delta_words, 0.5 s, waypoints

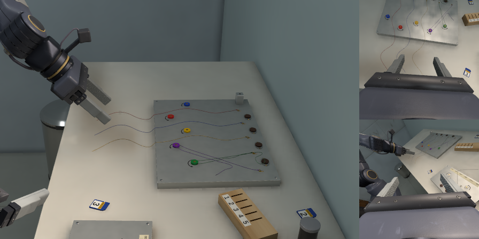R -224 384 502, 27 42 87, 84 34 -43, 110. L -151 498 889, 66 75 8, 13 0 -99, 75. Camera 1397, 1 51 86, 100 -3 0

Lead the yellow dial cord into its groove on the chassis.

R right 1 L right 22 down 60 away 25 tipnear 6 ccw 8 tipleft 30 close 48
